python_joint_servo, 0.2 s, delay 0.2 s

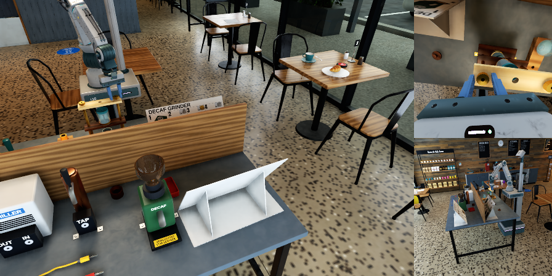R joints 31 16 44 123 -16 46 -169, 446 54 313, 0 0 -100, 21 -98 0, 38. Torso joints 606. Base. Camera 1790 10 949, -75 31 -58, 38 92 -1
arm.servo_j([0.533, 0.286, 0.764, 2.149, -0.274, 0.805, -2.947])
arm.gripper.move(0.038)
torso.move(0.606)
base.move(0.000, 0.000, 0.000)

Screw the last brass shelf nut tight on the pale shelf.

arm.servo_j([0.534, 0.286, 0.764, 2.148, -0.274, 0.805, -2.951])
arm.gripper.move(0.000)
